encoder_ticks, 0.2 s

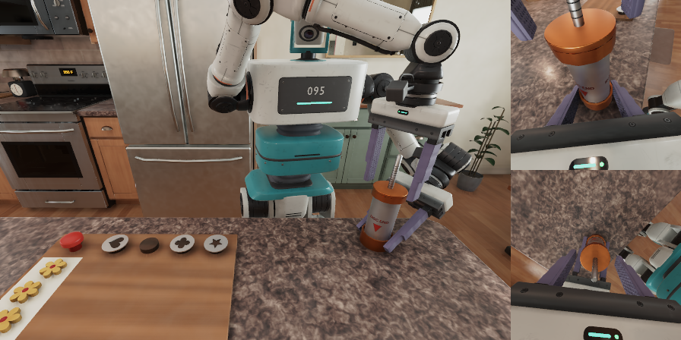R joints 135 -7 -121 81 -37 70 134, 402 77 160, 0 1 -100, -93 -37 -1, 84. L joints 11 37 -16 125 -106 73 -34, 403 77 21, 23 -76 -60, -96 -29 0, 65. Torso joints 385. Base. Camera 783 -273 411, -88 15 -45, 17 99 0
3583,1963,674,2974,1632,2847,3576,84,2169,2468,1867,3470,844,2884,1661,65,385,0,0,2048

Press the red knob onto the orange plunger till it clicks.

3630,2008,673,2997,1646,2891,3540,84,2167,2467,1866,3468,844,2883,1660,55,386,0,0,2048
